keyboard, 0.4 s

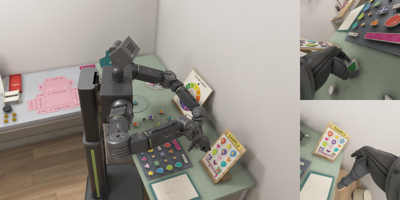R 280 961 816, 0 100 0, 100 0 8, 60, tips 13 -11 103, 13 88 104, 5 36 62, -9 33 56, -18 33 50. L 334 1252 1114, 0 100 0, 2 0 100, 16, tips 12 -19 104, 12 -59 105, 6 -36 55, -8 -33 50, -18 -33 45. Base. Camera 1265, 3 64 77, 100 -5 0

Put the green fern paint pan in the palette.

R> x1 L> r41 x15 middle 0 -1 -1 ring 0 0 -1 little 0 -1 -2
